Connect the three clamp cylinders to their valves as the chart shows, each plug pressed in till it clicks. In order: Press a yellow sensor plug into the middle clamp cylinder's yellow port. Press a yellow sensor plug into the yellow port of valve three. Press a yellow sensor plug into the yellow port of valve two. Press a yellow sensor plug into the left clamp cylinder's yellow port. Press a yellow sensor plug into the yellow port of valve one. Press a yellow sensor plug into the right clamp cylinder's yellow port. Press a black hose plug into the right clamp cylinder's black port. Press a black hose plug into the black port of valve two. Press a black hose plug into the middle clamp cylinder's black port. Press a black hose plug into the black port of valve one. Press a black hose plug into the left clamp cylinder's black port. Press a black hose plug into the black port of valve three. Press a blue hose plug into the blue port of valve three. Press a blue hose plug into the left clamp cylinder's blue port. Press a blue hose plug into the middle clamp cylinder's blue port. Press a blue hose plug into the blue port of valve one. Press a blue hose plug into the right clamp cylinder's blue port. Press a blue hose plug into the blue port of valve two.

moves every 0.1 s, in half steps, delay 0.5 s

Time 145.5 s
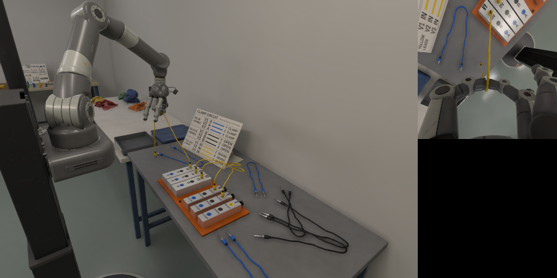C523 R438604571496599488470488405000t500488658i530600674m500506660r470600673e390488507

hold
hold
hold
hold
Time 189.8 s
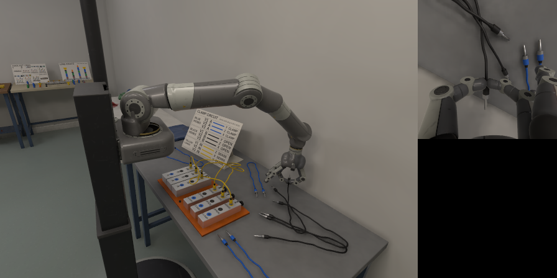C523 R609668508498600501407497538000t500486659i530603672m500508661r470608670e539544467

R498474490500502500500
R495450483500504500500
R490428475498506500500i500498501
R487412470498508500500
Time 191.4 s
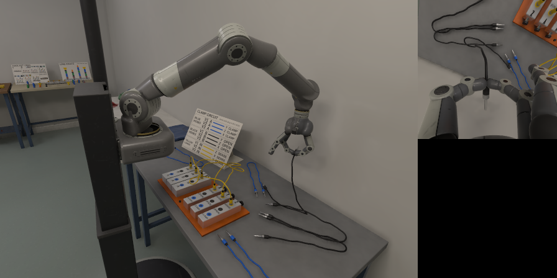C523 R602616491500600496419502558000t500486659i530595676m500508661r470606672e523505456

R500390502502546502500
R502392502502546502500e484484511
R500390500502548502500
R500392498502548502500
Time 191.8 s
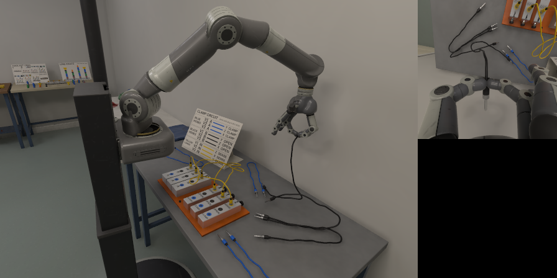C523 R601592489500600495437503578000t500487659i530595676m500508661r470606672e514494458

R500392500500546502500
R500396502500546500500
R500402500500544500500
R498412500500540500500
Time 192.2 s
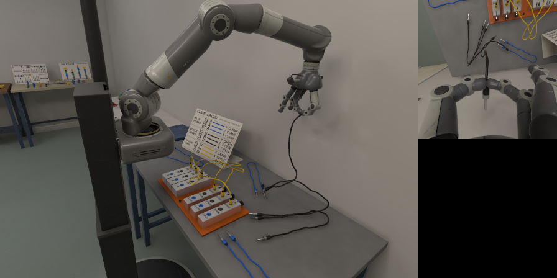C523 R601565489498600498473502596000t500487659i530595676m500508661r470606672e508487461

R500426500500534498500
R500442500500526498500
R498458500500518500500
R500476498500512500500
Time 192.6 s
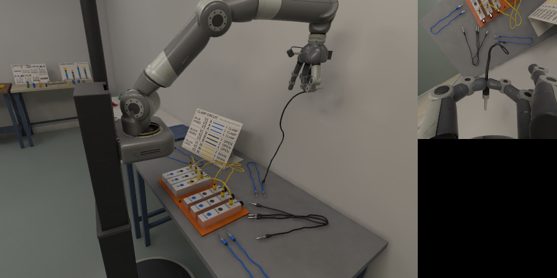C523 R601544489499600499504501600000t500487659i530595676m500508661r470606672e507486465

R500490498
hold
R500500500
hold
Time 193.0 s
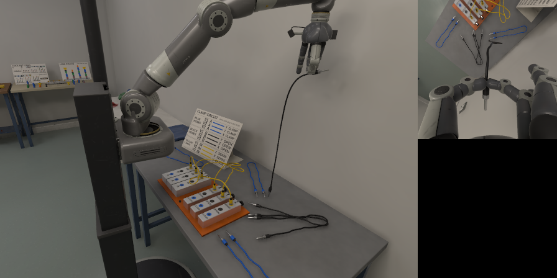C523 R601529489500600500527500596000t500487659i530595676m500508661r470606672e508486469

hold
hold
hold
hold
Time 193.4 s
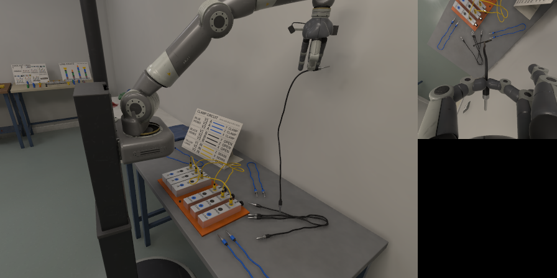C523 R601527489500600500531500595000t500487659i530595676m500508661r470606672e508487470

hold
hold
hold
hold
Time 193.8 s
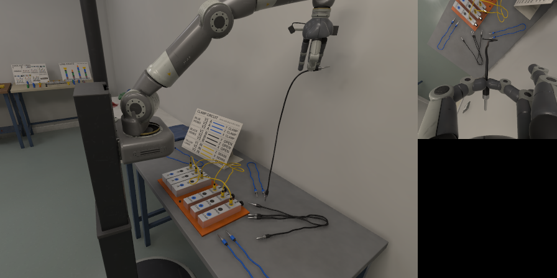C523 R601527489500600500530500595000t500487659i530595676m500508661r470606672e508487470

hold
hold
hold
hold
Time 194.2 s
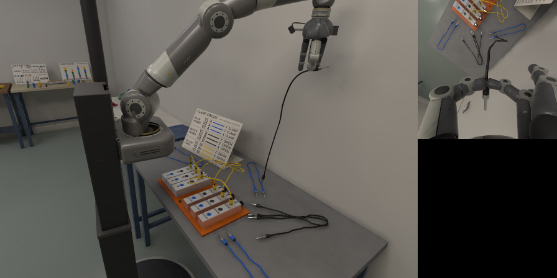C523 R601527489500600500530500595000t500487659i530595676m500508661r470606672e508487470

hold
hold
hold
hold
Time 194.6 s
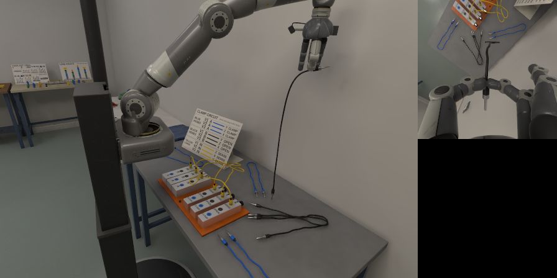C523 R601527489500600500530500595000t500487659i530595676m500508661r470606672e508487470

hold
hold
hold
hold
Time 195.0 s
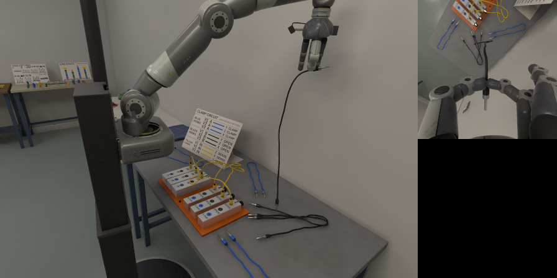C523 R601527489500600500530500595000t500487659i530595676m500508661r470606672e508487470

hold
hold
hold
hold
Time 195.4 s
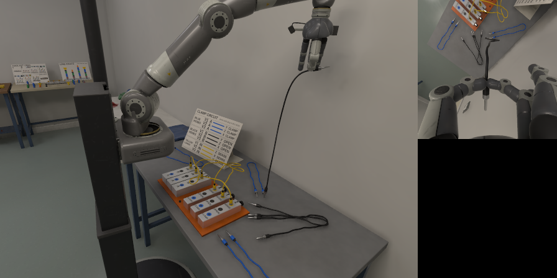C523 R601527489500600500530500595000t500487659i530595676m500508661r470606672e508487470

hold
hold
hold
hold
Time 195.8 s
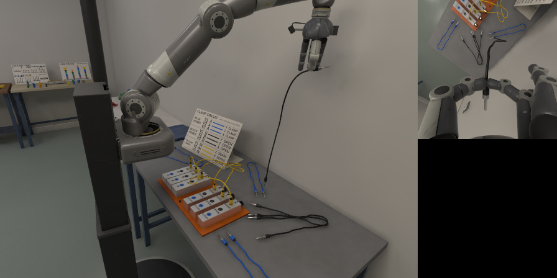C523 R601527489500600500530500595000t500487659i530595676m500508661r470606672e508487470

hold
hold
hold
hold
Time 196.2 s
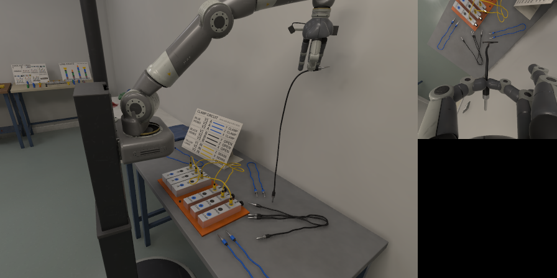C523 R601527489500600500530500595000t500487659i530595676m500508661r470606672e508487470

hold
hold
hold
hold
